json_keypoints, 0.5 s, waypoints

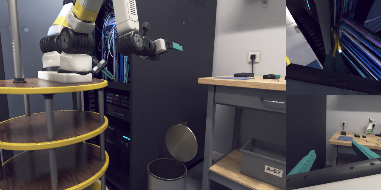R 369 -480 1041, 98 17 -7, 18 -94 28, 110. L 462 123 890, 44 -64 -63, 71 -18 68, 5. Camera -313 -1053 988, 67 73 -16, 74 -68 1
{"right": {"points": [251.3, -500.2, 1049.3, 357.3, -418.4, 1022.7, 381.2, -541.0, 1058.8]}, "left": {"points": [408.6, 199.3, 966.0, 470.7, 120.4, 899.1, 452.6, 124.9, 881.8]}}

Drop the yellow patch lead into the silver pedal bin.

{"right": {"points": [251.1, -500.2, 1049.2, 357.1, -418.4, 1022.7, 381.0, -541.0, 1058.9]}, "left": {"points": [381.4, 192.5, 1031.1, 420.5, 103.7, 959.9, 407.7, 111.1, 946.4]}}
